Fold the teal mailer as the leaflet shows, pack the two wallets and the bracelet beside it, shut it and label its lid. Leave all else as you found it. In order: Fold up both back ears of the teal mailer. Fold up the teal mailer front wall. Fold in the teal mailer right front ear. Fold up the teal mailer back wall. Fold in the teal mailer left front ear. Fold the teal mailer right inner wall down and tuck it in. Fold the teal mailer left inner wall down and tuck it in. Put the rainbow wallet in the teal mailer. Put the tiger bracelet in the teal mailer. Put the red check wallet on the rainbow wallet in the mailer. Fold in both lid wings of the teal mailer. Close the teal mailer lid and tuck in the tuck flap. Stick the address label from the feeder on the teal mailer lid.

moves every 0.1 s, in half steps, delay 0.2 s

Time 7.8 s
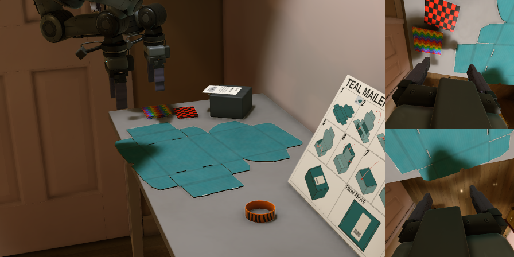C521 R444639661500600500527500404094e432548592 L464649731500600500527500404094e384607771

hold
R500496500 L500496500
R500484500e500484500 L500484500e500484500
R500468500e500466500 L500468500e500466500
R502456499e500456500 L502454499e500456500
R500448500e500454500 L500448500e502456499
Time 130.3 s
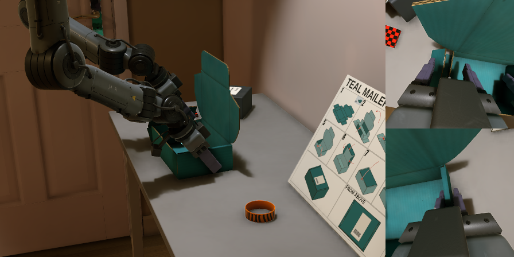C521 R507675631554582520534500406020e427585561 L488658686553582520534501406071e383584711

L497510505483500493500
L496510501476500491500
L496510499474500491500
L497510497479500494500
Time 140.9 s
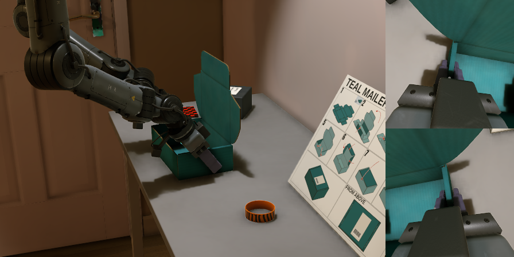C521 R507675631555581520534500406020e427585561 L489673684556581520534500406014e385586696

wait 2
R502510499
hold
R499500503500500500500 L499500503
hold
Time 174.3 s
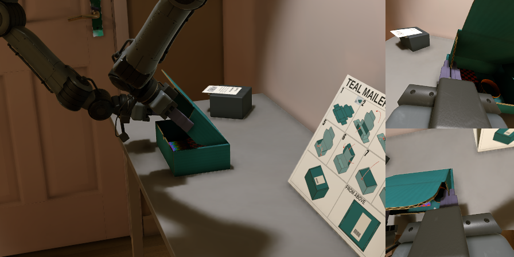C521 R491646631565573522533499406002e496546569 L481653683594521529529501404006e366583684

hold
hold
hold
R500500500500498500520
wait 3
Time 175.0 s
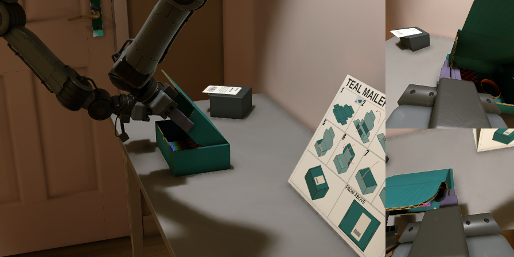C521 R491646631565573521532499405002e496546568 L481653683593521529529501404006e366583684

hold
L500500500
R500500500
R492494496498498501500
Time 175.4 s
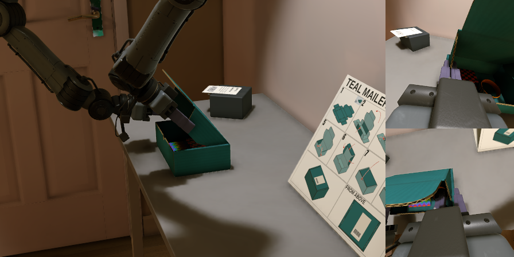C521 R491646631565573522533499406022e496546569 L481653683593521529529501404006e366583684

R484486490498496501500
R480480490e501500502
R477476493e484526488
R482482491e481528487
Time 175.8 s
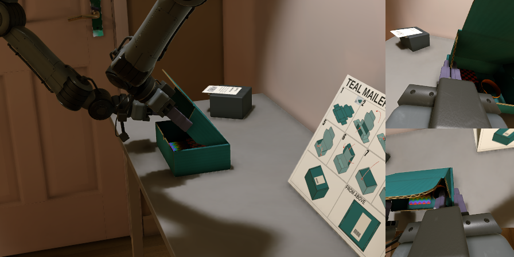C521 R489643630564573523535498406022e497545569 L481653683593521529529501404006e366583684

Re491512497
hold
hold
R504498467496494501500e492502463
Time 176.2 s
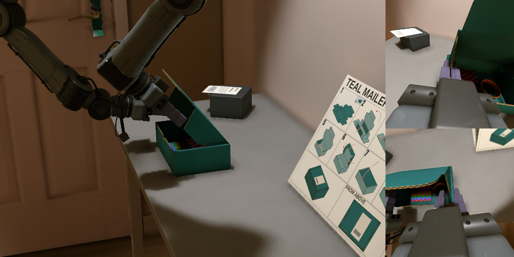C521 R486641629564573522535498406022e494548567 L481653683593521529529501404006e366583684

R511492434492486500532e489492418
R520486423484476503500e485470379
R527480439480468504500e480448364
R528470468477462507500e472446379
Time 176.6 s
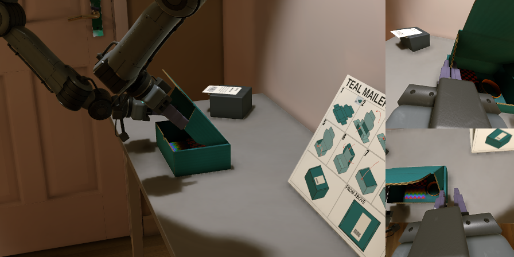C521 R489640618561576524544492411022e492545551 L481653684593521529529501404006e366583684

R524462495477460507500e478446409
R524458509477460507500
R525460513477462507500
R523460514476462505500
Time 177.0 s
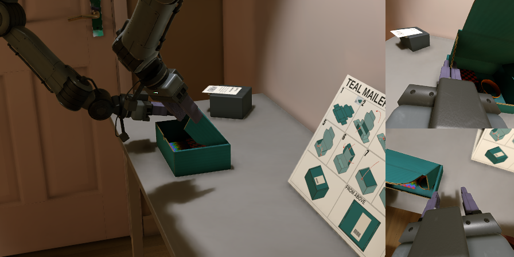C521 R494632615550582526568481430054e488534531 L481653683594521529529501404006e366583684

R521460521475458506500e533464525
R520460529471454509500e557454562
R521462540467450508500e564456589
R514468550465448509500e559466607
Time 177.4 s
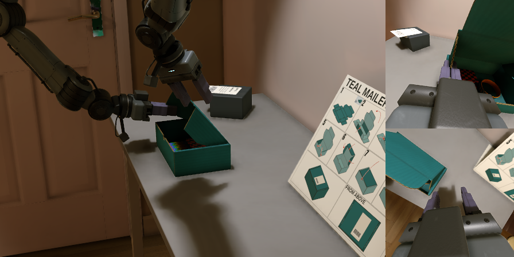C521 R499623620538589525587474459054e495525535 L481653683594521529529501404006e366583684

R503478562465450509500e551478622
R492488576469454508500e541484636
R481498588475460506500
R474510590480468504500
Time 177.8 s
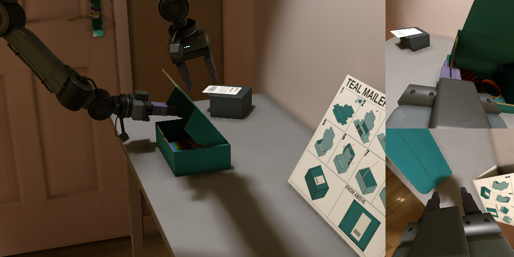C521 R500617633525596514597474501054e505519560 L481653683594521529529501404006e366583684

R472516584485476505500
R475514568489484504500
R483510545492488502500
R492504521
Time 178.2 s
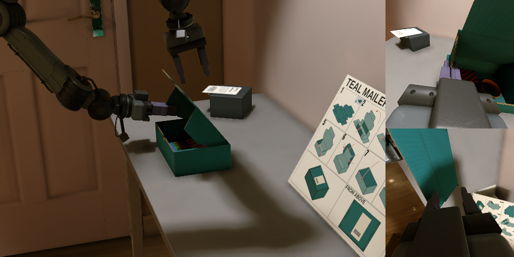C521 R495620651520598506595479522054e506522585 L481653683594521529529502404006e366583684

hold
hold
hold
hold
R486510494
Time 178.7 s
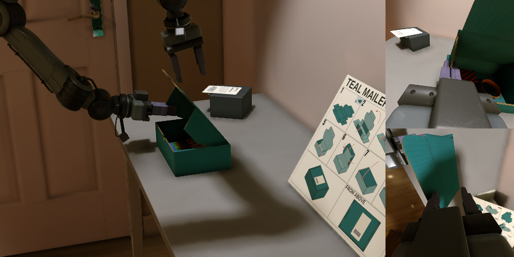C521 R493620654520598505595480525054e505522588 L481653683594521529529501404006e366583684

R472522490e497510505
R467532489
R474536491
R479544494
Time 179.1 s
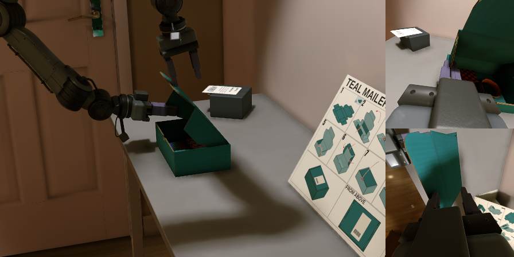C521 R489624652520598505595479525054e505525589 L481653683594521529529501404006e366584684

R489550497
R500548500
R508542504
R514534504
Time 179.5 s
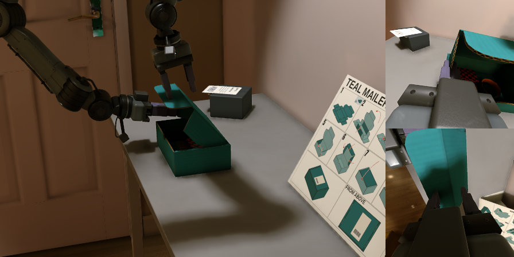C521 R487633651519598505595480525054e503530589 L481653683594521528529501404006e366584684

R516528505
R512520505
R503510501
R491496499
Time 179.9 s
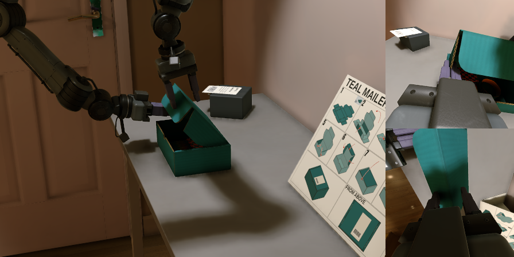C521 R489638652519598505595480525054e502533589 L481653683594521528529501404006e366584684

R482482495499500498500
R482468495e505484503
R484462497e507478502
R493474498
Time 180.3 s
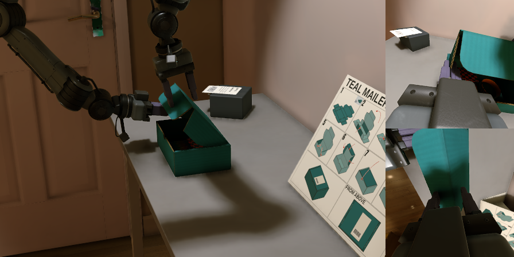C521 R486634651520598505595480525054e502531589 L481653683594521529529501404006e366583684

R497490499
hold
hold
L500500500502500499516
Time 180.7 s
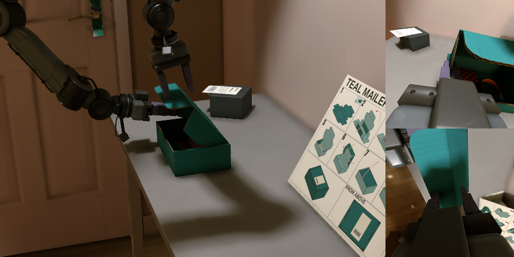C521 R485631651520598505595479525054e503529589 L481653683594521529529501404006e366583684

hold
hold
hold
hold
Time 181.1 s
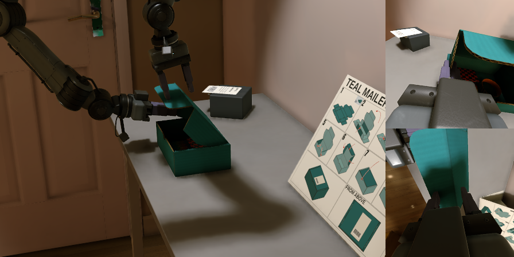C521 R485631651520598505595479525054e503529589 L481653683594521529529502404017e367583684

hold
L497500499
L488498495
L475494493
L463492490
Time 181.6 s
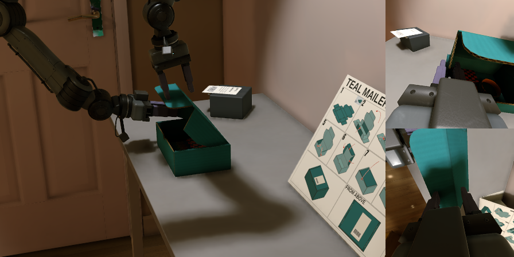C521 R485631651520598505595479525054e503529589 L480653683594521529529502404022e366583684

L463492489
L476496491
L491498499
hold
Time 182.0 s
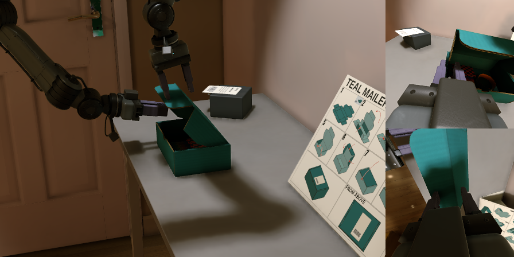C521 R485631651520598505595479525054e503529589 L473651681594521529529502404022e360581684

hold
L493498532501508516497
R498502501 L492494561503518535497
R493508504 L518492572505530549500
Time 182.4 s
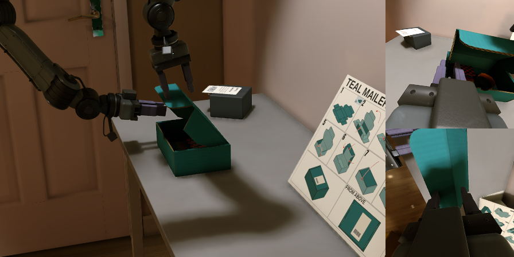C521 R485631650520598505595479525054e503529589 L473651683593525527527503404022e357581688

R491514499 L555494560505538555500
R490518495 L584496549504542560500
R489520497 L597498541506542559500
R488520495 L596502525506544553500
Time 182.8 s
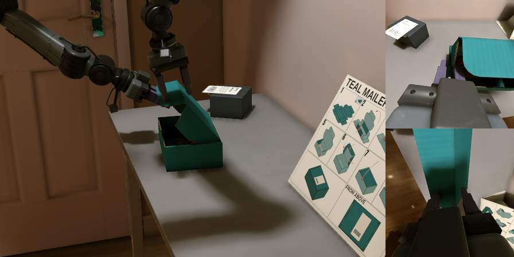C521 R483633651520598505595480525054e502531590 L482650695580560504497511401020e360579715

R485526492 L592506513503544549500
R480530490 L586510500499544544500
R482528489 L577516478495544539500
R482526489 L572520461494544535500
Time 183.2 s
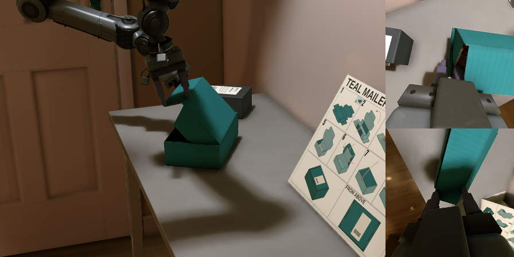C521 R483635651523597507594476524056e501533590 L501652697553583481459505409021e389580725

R492514496 L559524440493542530500
L548524433492534521500
L536526426491528518500
L528532408495518512500
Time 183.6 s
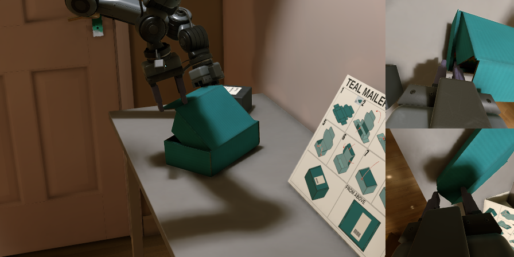C521 R481639650521598505594479525054e501535590 L514658686527590465434490425018e423573718

L522536388498510507500
L502532411
L488516462
L484508495
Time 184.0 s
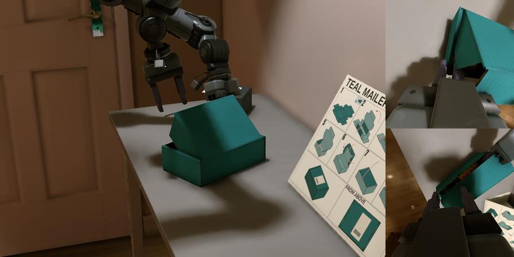C521 R480639649520598505595479525054e500535590 L519664666517590460428484433019e440566703

L485506500
hold
L494506500
hold
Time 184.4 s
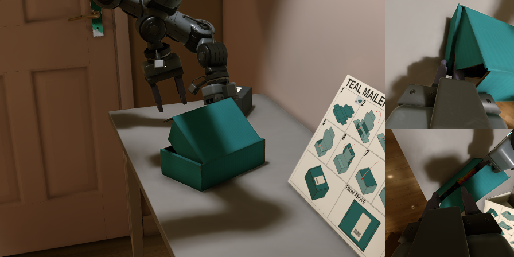C521 R480639650520598505595479525054e500535590 L517664666518590460428484432019e437568704

hold
R500480500 L496504499502500499497
R500460500
R501446497500502500500e513468500
R499440498 L498504501
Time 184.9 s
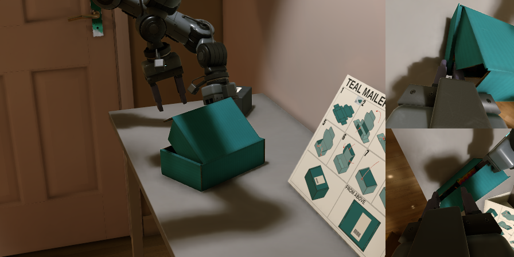C521 R480636650520598505595479525054e501533590 L517664666518590460428484432019e437568704

R500452500
R499472498 L499502503500498500497
R499488498
R499498496500498500500 L497502503500498500497
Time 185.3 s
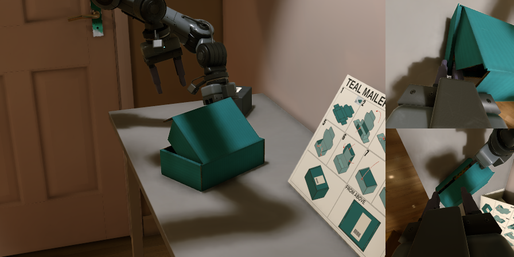C521 R480625650520598505595479525054e504527590 L517664666518590460428484432014e437569704

R499502496 L493502504501496502500
R498504494500498500500 L486502509501492502497
R498504494500498500500 L477502513500486500500
R498504494500498500500 L470502518500480500500
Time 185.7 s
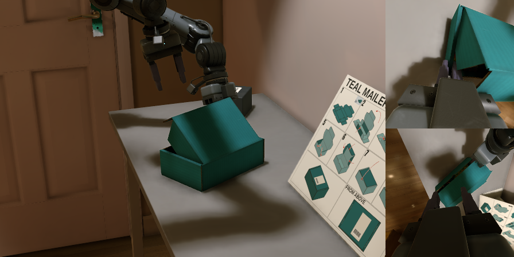C521 R480624649520598505594479525054e504527589 L516664666519590461430484431012e434570705

R498504494500498500500 L464502520501476502500
R500504494500498500500 L458502521501472502500
R500504494500498500500 L449502524500468500500
R498504494500498500500 L445502524500464500500
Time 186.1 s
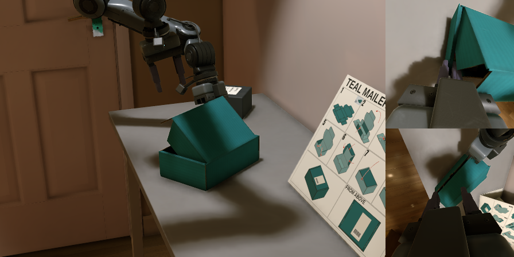C521 R480625648520598506594479527054e504527588 L510664670524590464441484421011e419578710

R498504494500498500500 L445502519501464502500
R500504494500498500500 L446504515501464502500
R500502494500498500500 L446504515501464502500
R498502494500498500500 L443504514499464503500
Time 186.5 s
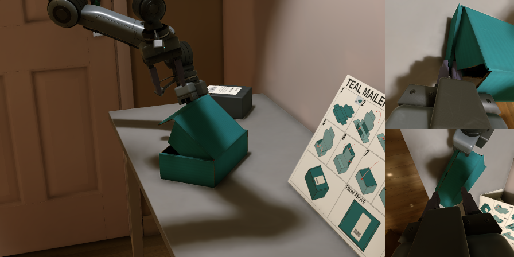C521 R480626646520598506594479528054e504528586 L498664674533590472464485408011e399583712

R499502496 L447504510498464501500
R499502496 L448504508500464500500
L447504504501466502500
L446504502499466503500
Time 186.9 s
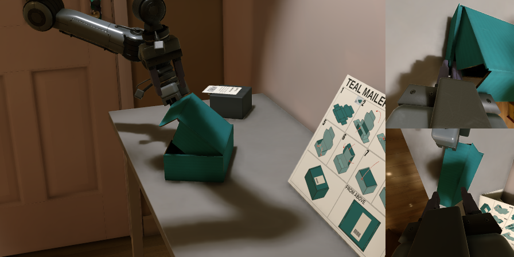C521 R480626645520598506593479529054e504528585 L486664677540590482490484402011e382584711

L452504500498466501500
L457504497500470500500
L463504497501474502500
L470504497499478503500
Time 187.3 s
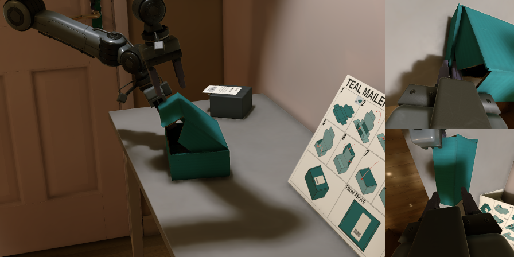C521 R480626645520598506593479529054e504528585 L476664677543590492515484402011e371583710

L478504496498484501500
L484504497498490501500
hold
L495504497
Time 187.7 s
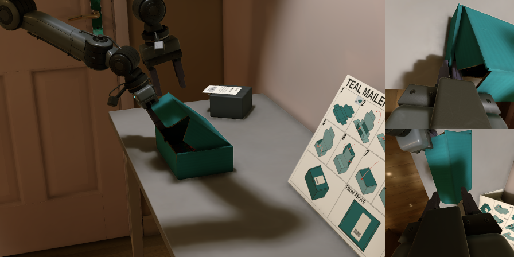C521 R480626645520598506593479529054e504528585 L471664677544590498530484406011e367582708

L497504497501500502500
hold
hold
L498500501500500500500
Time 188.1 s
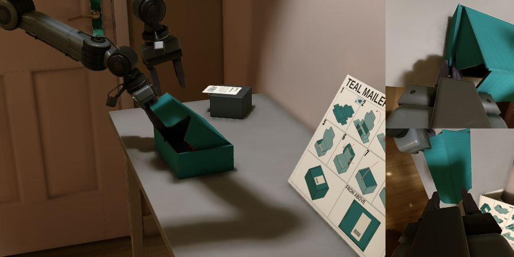C521 R480626645520598506593479529054e504528585 L470664677543590499531484406011e367582708

hold
L500500500
hold
R500502500 L502500499500500500513
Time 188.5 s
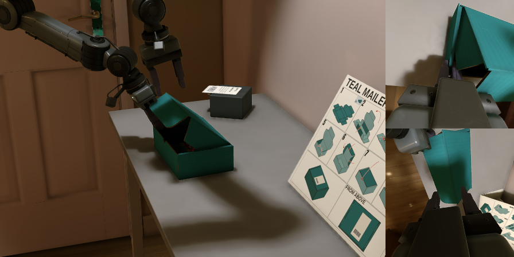C521 R480626645520598506593479529054e504528585 L470664677543590500531485406011e367582708

R502514499500498500500 L502502499
R504532499 L502502499498500501500
R506544498
R506548498500498500500
R506542498
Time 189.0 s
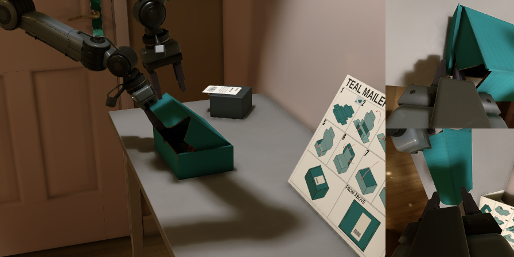C521 R480631645520598506593479530054e503531585 L470664677543590499531484406024e367582708

R504530499 L502500499
R504516499
R502506499 L502498499
L500488500
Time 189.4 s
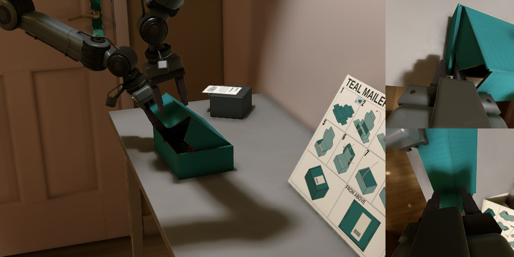C521 R481639645520598506593479531054e502535584 L470664677543590499531484406024e367582708

L494476502
L488470502
L482470502
L472474498
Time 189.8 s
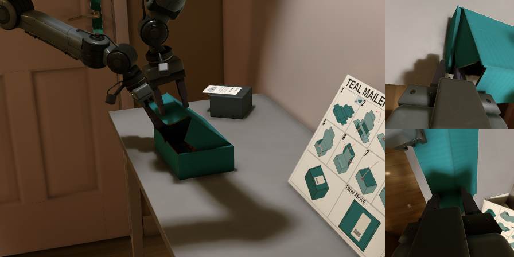C521 R482639645520598507593479531054e502535584 L469660677543590499531484406024e365582709

L461482495
L461486510
L466488534
L480486550
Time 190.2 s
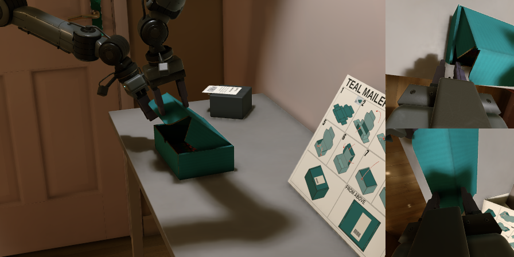C521 R482639645520598507593479531054e502535584 L462655676543590499531484406024e358579712

L489486552500502500500
L497490537
hold
hold
